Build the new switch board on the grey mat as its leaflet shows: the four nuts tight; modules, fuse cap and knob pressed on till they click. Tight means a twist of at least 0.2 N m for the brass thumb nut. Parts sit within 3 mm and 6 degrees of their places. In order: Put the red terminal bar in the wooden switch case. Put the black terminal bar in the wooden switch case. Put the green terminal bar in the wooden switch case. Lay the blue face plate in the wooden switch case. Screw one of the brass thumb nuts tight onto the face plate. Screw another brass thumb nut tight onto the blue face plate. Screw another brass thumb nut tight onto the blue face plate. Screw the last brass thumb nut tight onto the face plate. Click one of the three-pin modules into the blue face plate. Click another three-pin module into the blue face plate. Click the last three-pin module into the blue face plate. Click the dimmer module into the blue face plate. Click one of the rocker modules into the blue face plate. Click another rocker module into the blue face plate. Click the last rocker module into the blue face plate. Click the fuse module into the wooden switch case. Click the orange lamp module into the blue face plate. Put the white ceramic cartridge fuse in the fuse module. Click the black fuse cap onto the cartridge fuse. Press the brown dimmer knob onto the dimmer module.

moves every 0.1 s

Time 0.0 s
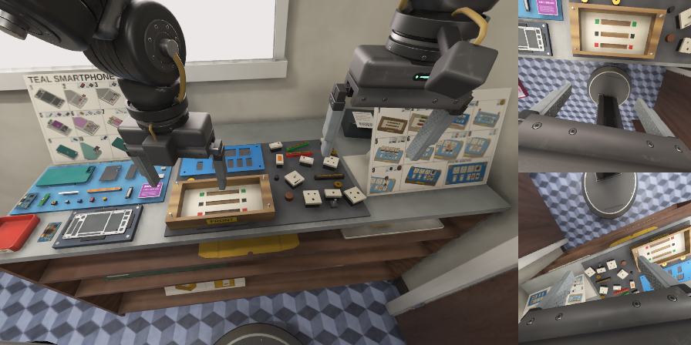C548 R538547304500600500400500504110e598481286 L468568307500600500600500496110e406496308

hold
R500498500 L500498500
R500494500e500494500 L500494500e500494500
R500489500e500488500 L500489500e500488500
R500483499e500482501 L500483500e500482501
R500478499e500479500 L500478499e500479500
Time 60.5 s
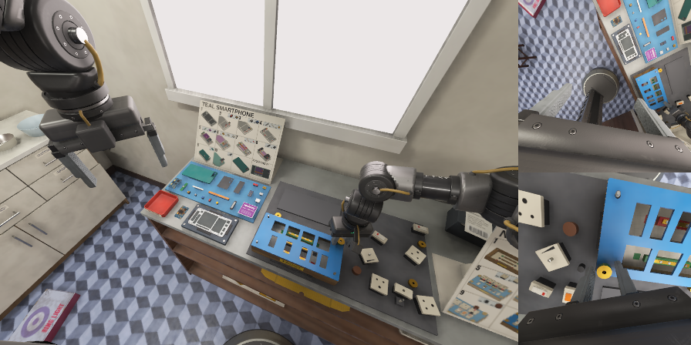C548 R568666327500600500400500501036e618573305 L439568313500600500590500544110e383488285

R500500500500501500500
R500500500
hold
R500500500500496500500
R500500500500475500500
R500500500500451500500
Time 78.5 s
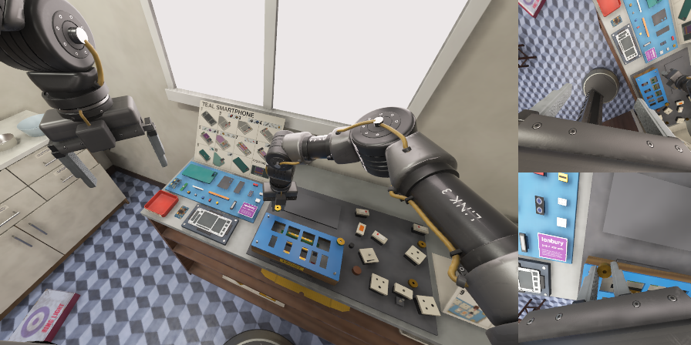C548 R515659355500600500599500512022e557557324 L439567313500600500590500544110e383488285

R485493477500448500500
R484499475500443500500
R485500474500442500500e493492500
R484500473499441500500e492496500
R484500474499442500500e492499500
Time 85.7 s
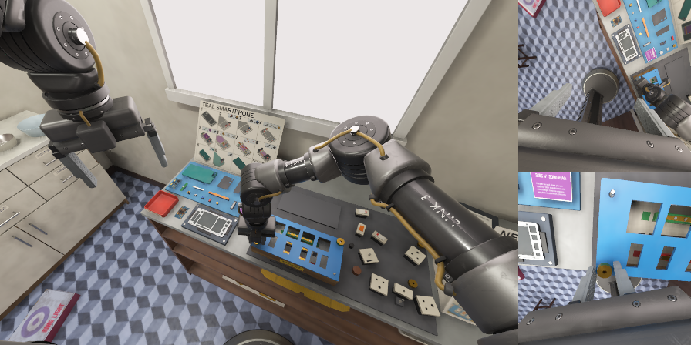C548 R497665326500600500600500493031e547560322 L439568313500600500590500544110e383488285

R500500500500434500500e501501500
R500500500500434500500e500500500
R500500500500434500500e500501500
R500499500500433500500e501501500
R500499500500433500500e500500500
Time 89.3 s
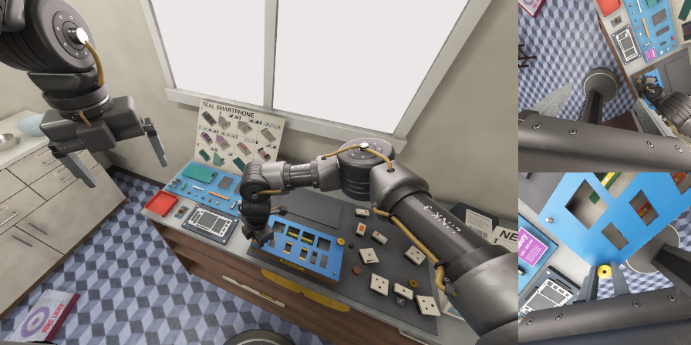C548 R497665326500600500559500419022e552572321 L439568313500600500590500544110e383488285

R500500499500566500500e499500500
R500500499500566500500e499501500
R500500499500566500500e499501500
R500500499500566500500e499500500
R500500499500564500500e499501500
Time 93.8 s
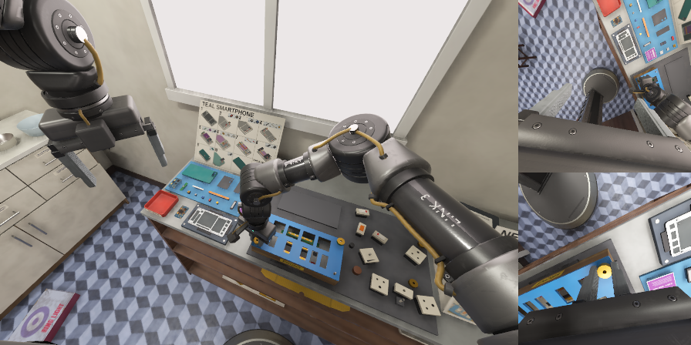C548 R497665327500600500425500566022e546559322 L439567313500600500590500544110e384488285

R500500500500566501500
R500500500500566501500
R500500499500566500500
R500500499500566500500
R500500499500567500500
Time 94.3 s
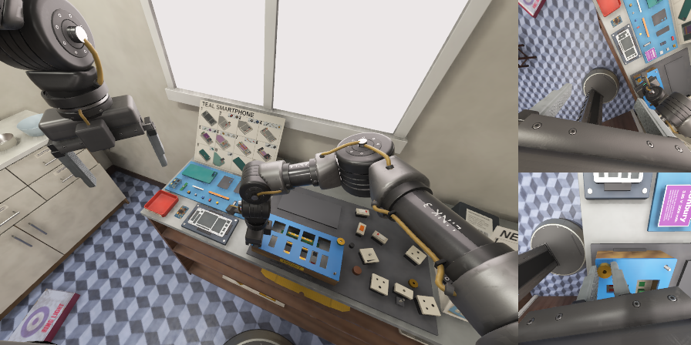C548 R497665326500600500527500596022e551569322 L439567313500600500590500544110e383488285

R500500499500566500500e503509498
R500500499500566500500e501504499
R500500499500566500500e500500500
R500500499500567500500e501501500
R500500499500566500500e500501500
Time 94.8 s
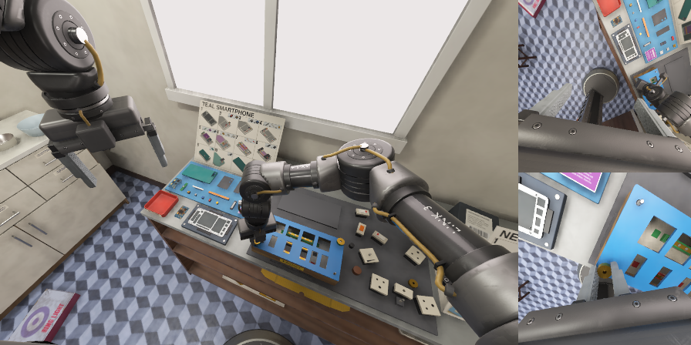C548 R497666327500600500599500517022e552572321 L439568313500600500590500544110e383488285

R500500499500566500500e499499500
R500500499500566500500e499499500
R500500499500566500500e499500500
R500500499500566500500e500501500
R500500499500566500500e499502500
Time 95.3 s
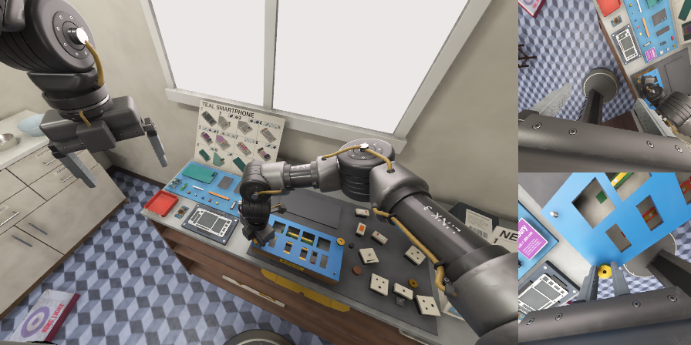C548 R497666326500600500558500419022e552572321 L439568313500600500590500544110e383488285

R500500499500566500500e499500500
R500500499500566500500e499501500
R499500499500566500500e498500500
R499500500500566500500e499499500
R499500500500566500500e500503499
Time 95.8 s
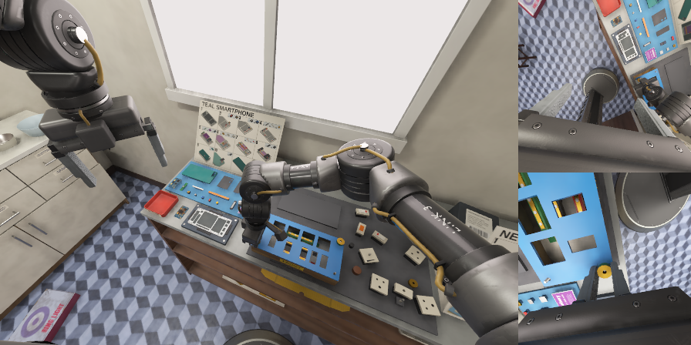C548 R497666326500600500462500407022e552572321 L439567313500600500590500544110e383488285

R500500500500564500500e499500500
R500500500500551500500
R500500500500536500515e500501500
R500500500500519500509
hold
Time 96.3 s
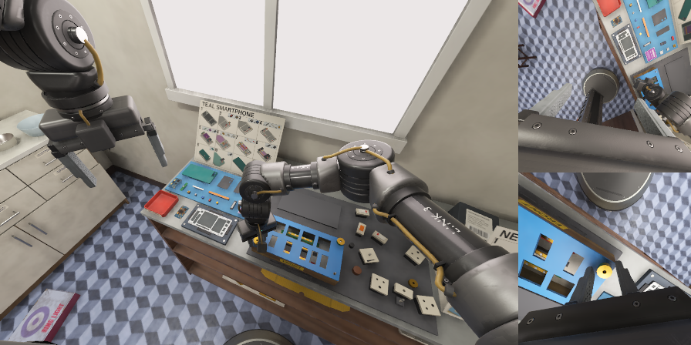C548 R497666327500600500409500459037e552573321 L439567313500600500590500544110e383488285

hold
hold
hold
hold
hold
R500500500500496500500
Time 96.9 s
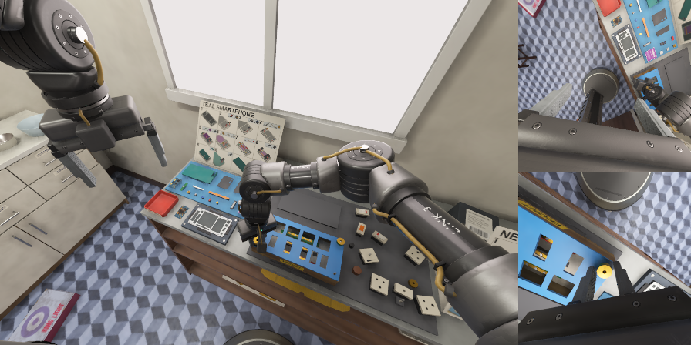C548 R497666327500600500408500460031e552573321 L439567313500600500590500544110e383488285

R500500500500475500500
R500500500500452500500
R500500499500437500500e493482503
R500499500500435500500
R500499499500434500500
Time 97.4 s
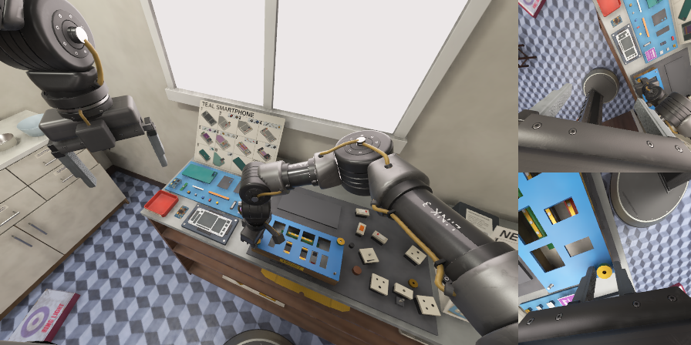C548 R497666327500600500461500408031e550567322 L439567313500600500590500544110e383488285

R500499500500434500500e492482501
R500500500500434500500
R500500500500434500500e495491500
R500500499500434500500e500499500
R500500500500434500500e502503500
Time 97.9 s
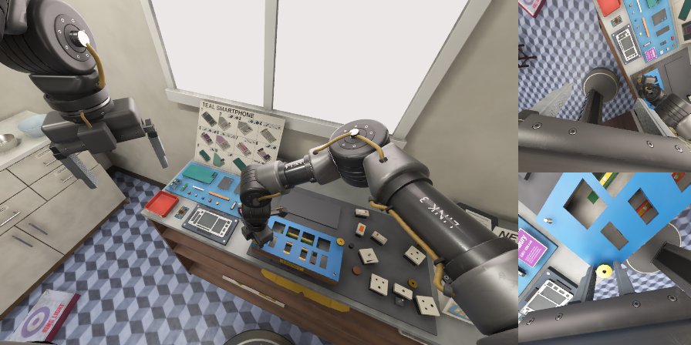C548 R497666326500600500566500425031e547562322 L439568313500600500590500544110e383488285

R501500500500434500500e498499501
R501500500500434500500e498499501
R500499500500434500500e502500500
R499499500500434500500e500502500
R500500500500434500500e499500500
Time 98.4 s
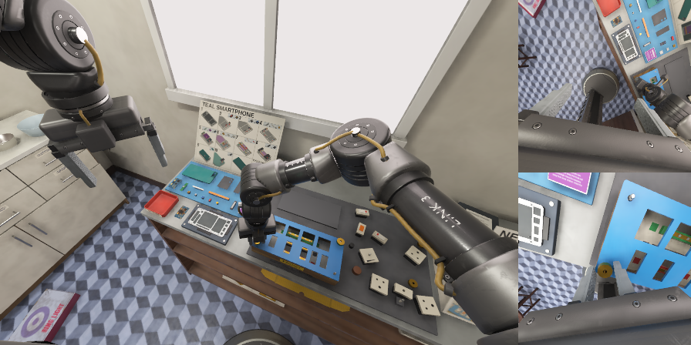C548 R497666327500600500596500527031e547562323 L439568313500600500590500544110e384488285

R501501500500434500500e501501500
R500499500500434500500e501500500
R500500500500434500500e500500500
R500500500500435500500e499499500
R500500500500435500500e499498500
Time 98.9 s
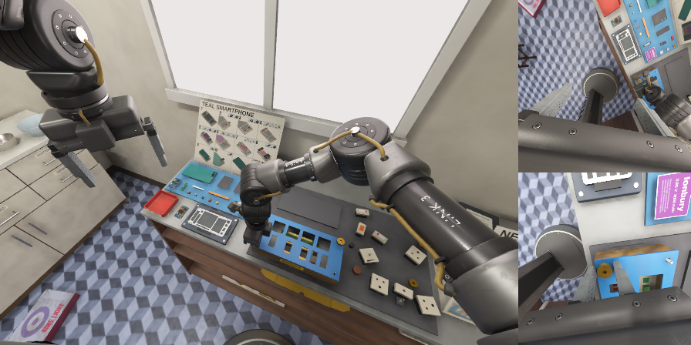C548 R497666327500600500518500598031e547561322 L439567313500600500590500544110e383488285

R500500499500434500500e499499500
R500500500500434500500e501501500
R501499500500434500500
R501500500499436500500
R500499500500448500500
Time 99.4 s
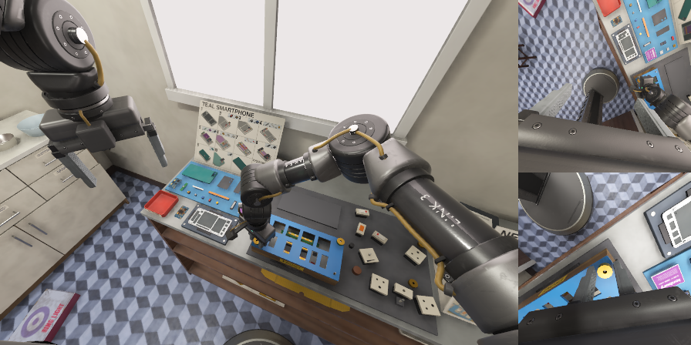C548 R497666326500600500420500560031e546559322 L439568313500600500590500544110e383488285

R499500500500464500483
R500500500500482500500
R501500500
R501500500500499500500
hold
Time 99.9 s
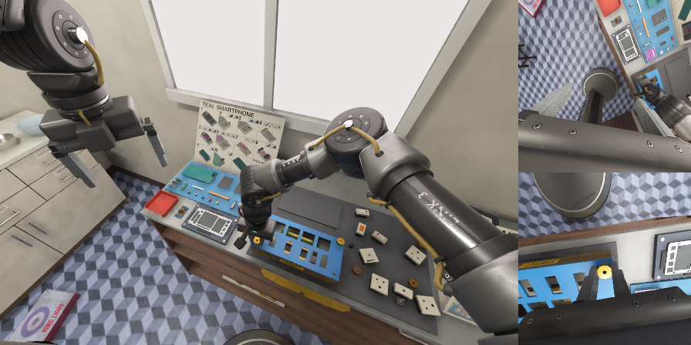C548 R497666326500600500405500530023e544556322 L439568313500600500590500544110e383488285

hold
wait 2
R500500500500525500500
R500500500500550500490
R500500500500565500500
R500500500500566500500
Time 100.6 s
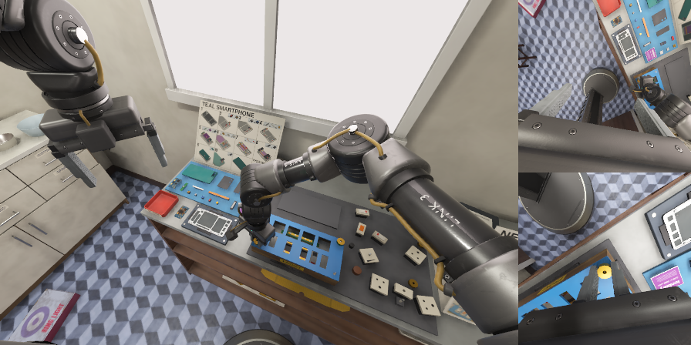C548 R497666326500600500433500574022e547561322 L439568313500600500590500544110e383488285

R500500500500566500500
R500500500500566500500
R500500499500565500500
R500500499500566500500
R500500499500567500500e505513498
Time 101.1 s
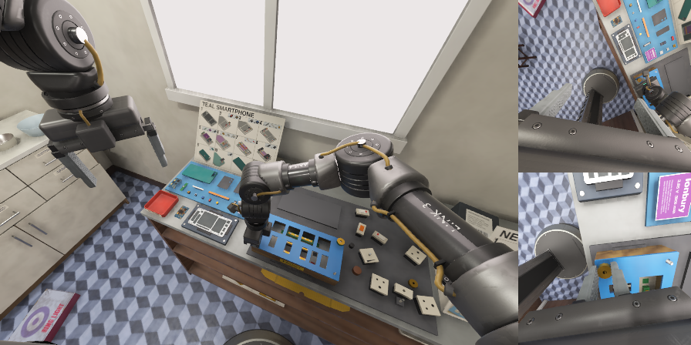C548 R497666327500600500527500596022e551570322 L439568313500600500590500544110e383488285

R500500499501566500500e503509498
R500500499501566500500e500501500
R500500499500566500500
R500500499500565500500e500500500
R500500499500566500500e499498500
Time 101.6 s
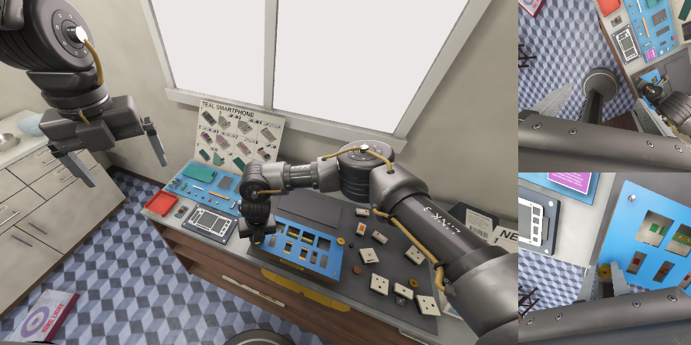C548 R497666327500600500600500506022e552573321 L439567313500600500590500544110e383488285

R500500499500566500500e499498500
R500500499500566500500e500500500
R500500499500566500500e500502500
R499500499500566500500e499500500
R499500499500567500500e498500500
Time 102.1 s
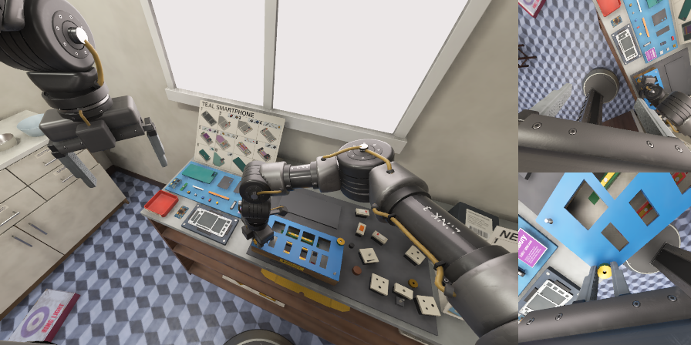C548 R497666327500600500558500419022e552572321 L439568313500600500590500544110e383488285

R499500499500566500500e499500500
R499500500500566500500e499499500
R499500500500565500500e499500500
R499500500500566500500e500500500
R499500500500564500500
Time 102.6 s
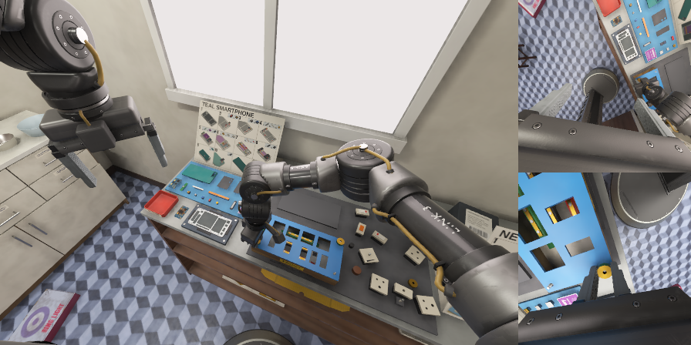C548 R497666327500600500443500418022e552572321 L439567313500600500590500544110e383488285

R499500500500552500500
R499500500500536500514
R499500500500519500509
hold
R500500500
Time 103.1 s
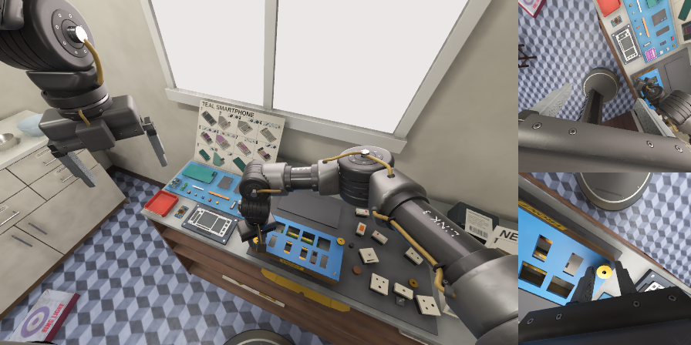C548 R497666326500600500408500460035e553576321 L439567313500600500590500544110e383488285

R500500500500496500500
R501500500500476500500e498491502
R500500500500454500500
R500499500500440500500
R500499500500437500500e494482503
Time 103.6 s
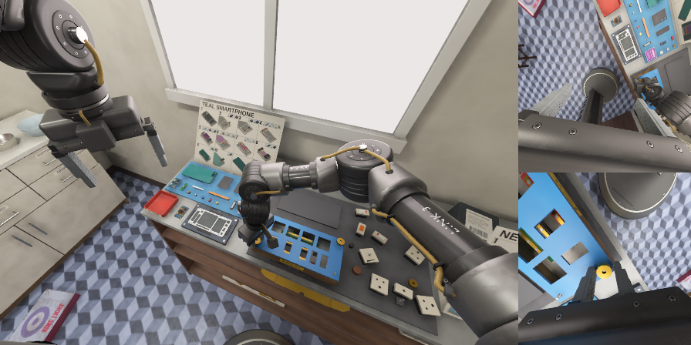C548 R497666326500600500439500421031e551572321 L439567313500600500590500544110e383488285

R501500500500437500500
R501500500500437500500
R500500500500437500500e491482502
R500499500500437500500
R500499500500437500500e494489501
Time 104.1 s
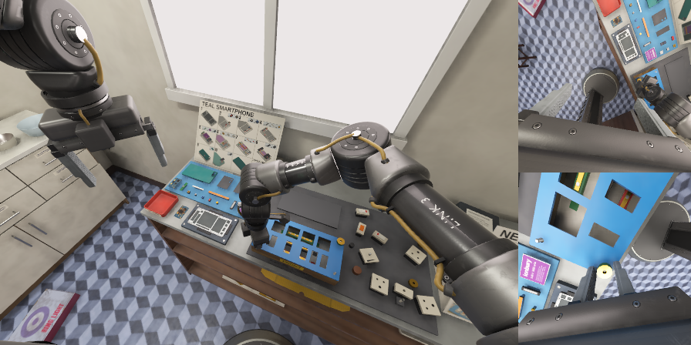C548 R497666327500600500540500408031e547562322 L439567313500600500590500544110e383488285

R500499500500437500500e498494500
R501500499500438500500e500498500
R501500500500438500500e501501500
R500500500500437500500e502503500
R500500500500437500500e500500500
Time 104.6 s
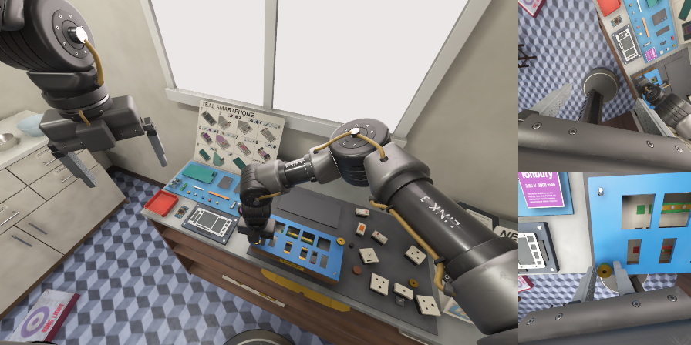C548 R497666326500600500600500491031e547562322 L439567313500600500590500544110e383488285

R500500500500437500500e500499500
R500500500500436500500e500499500
R500500500500437500500e501500500
R500500500500437500500e501501500
R500500500499437500500e499499500
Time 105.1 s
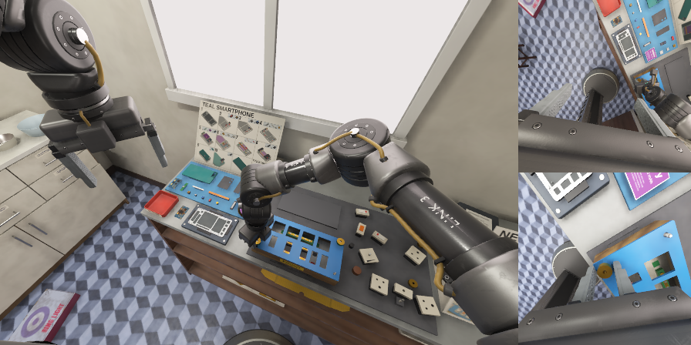C548 R497666327500600500556500583031e547562322 L439568313500600500590500544110e383488285

R500500500499437500500e500499500
R500499500500438500500e501501500
R500500500500441500500
R500500500500456500500e497498500
R500500500500475500483
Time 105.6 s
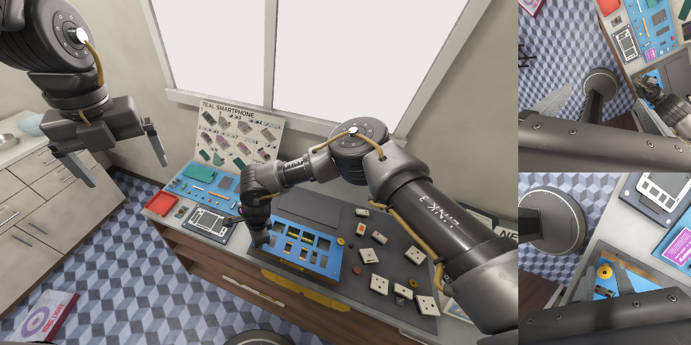C548 R497666327500600500462500592031e546561322 L439568313500600500590500544110e383488285

R500500500500490500500e502503500
R501500500
hold
hold
hold
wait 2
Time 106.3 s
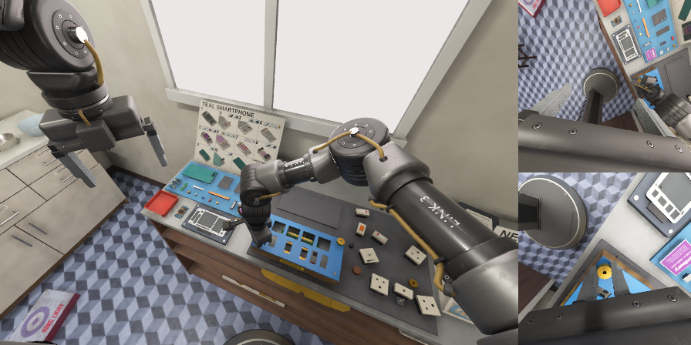C548 R497666326500600500454500589022e547561322 L439567313500600500590500544110e384488285

R500500500500524500500
R500500500500549500500
R500500500500564500500
R500500500501565500500
R500500500501564500500
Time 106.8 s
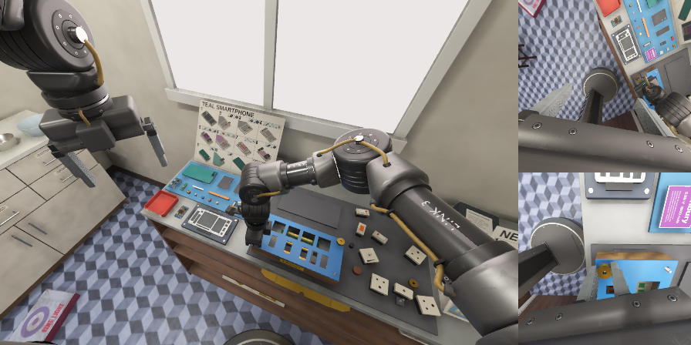C548 R497666326500600500525500597022e550568322 L439567313500600500590500544110e383488285

R500500499501565500500
R500500499500565500500e505509498
R500500499500565501500e504506499
R500500499500564500500e501500500
R500500499500564500500e501501500
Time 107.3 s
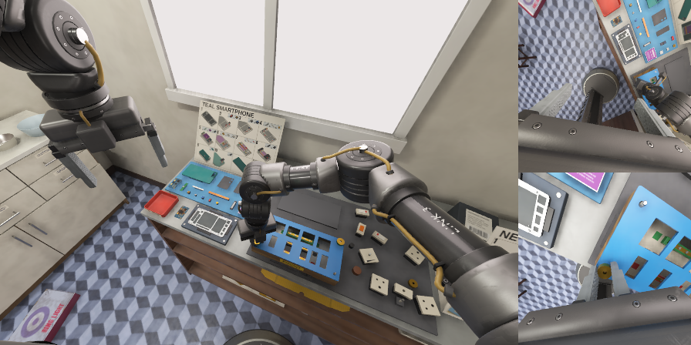C548 R497666327500600500598500521022e552573321 L439568313500600500590500544110e383488285

R500500499500565500500e500500500
R500500499500565500500e500500500
R500500499500565500500e499500500
R499500499500564500500e499499500
R499500499500564500500e499499500
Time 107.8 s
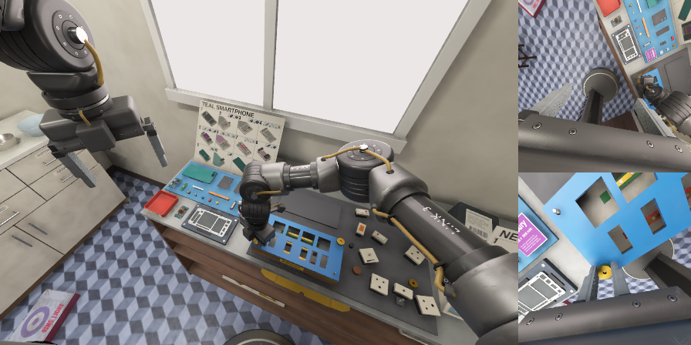C548 R497666327500600500563500422022e552572321 L439567313500600500590500544110e383488285

R499500499500565500500e499500500
R499500499500565500500e499499500
R499500499500561500500e500501500
R499500500500545500500
R499500500500527500500
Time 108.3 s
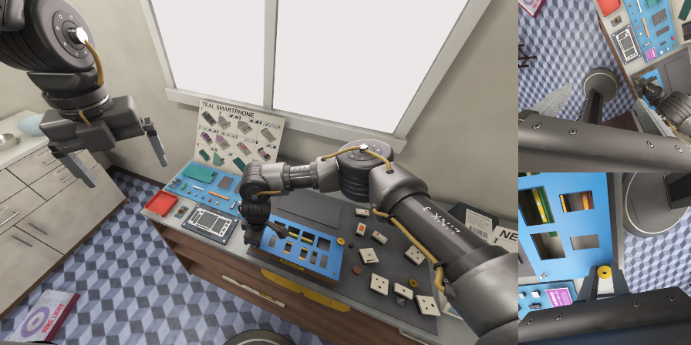C548 R497666326500600500468500405022e552573321 L439567313500600500590500544110e383488285

R499500500500516500500e499499500
R499500500500514500500e498494501
R499500500500510500500
hold
hold
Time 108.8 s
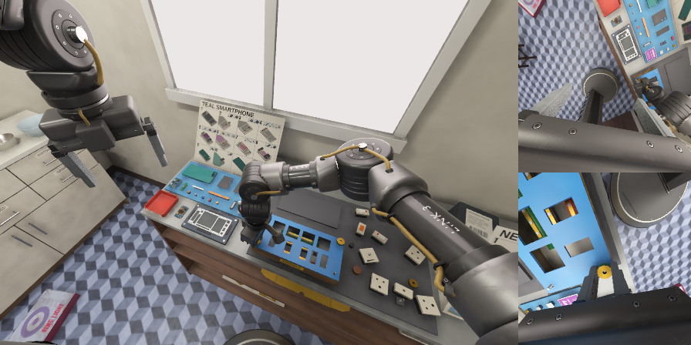C548 R497666327500600500451500413023e551572321 L439567313500600500590500544110e383488285

hold
R499500500500501500514
R499500500500500500511
hold
R501499500
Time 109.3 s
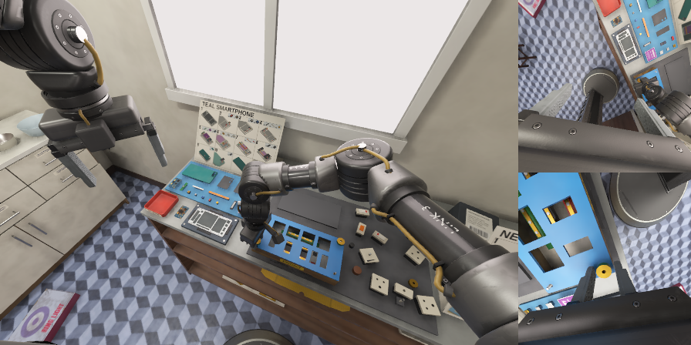C548 R497666326501600500451500413034e551572321 L439567313500600500590500544110e384488285

hold
hold
R500500500
hold
hold
R501492500
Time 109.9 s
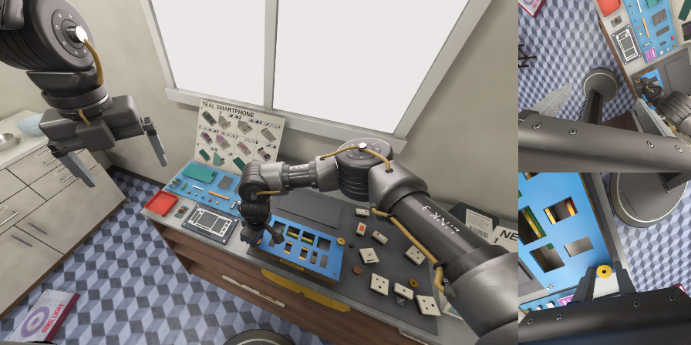C548 R497666326501600500451500413034e551572321 L439567313500600500590500544110e384488285

R503485499500499500505
R512479498500495500500e513480505
R523480494500488500500e521471507
R540487491500480500500e535472507
R554498486500473500500
